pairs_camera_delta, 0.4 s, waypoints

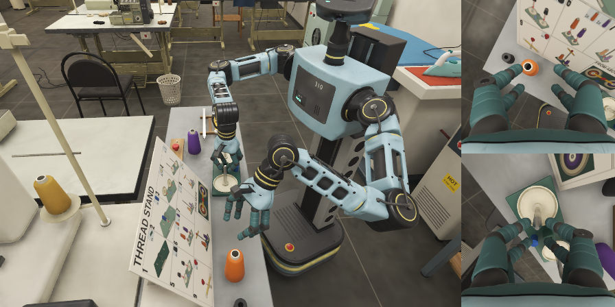R -13 41 949, 0 76 66, -93 -24 27, 20, tips 19 -18 131, 19 18 131, -19 17 131, -19 -17 131. L 23 178 654, -41 83 39, -54 -56 63, 46, tips 19 31 131, 19 -31 131, -19 -31 131, -19 31 131. Base. Camera 754, 1 -76 -66

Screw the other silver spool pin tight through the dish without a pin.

R: position x=-18 y=+2 z=-2 rotation rx=+0.4 ry=-44.5 rz=-38.6 grip=-1 thumb thumb_x=+0 thumb_y=+0 thumb_z=+0 index index_x=+0 index_y=+0 index_z=+0 middle middle_x=+0 middle_y=+0 middle_z=+0 ring ring_x=+0 ring_y=+0 ring_z=+0 | L: position x=+0 y=+0 z=+0 grip=-1 thumb thumb_x=+0 thumb_y=+0 thumb_z=+0 index index_x=+0 index_y=+0 index_z=+0 middle middle_x=+0 middle_y=+0 middle_z=+0 ring ring_x=+0 ring_y=+0 ring_z=+0 | base forward=+0 left=+0 turn_left=+0.0
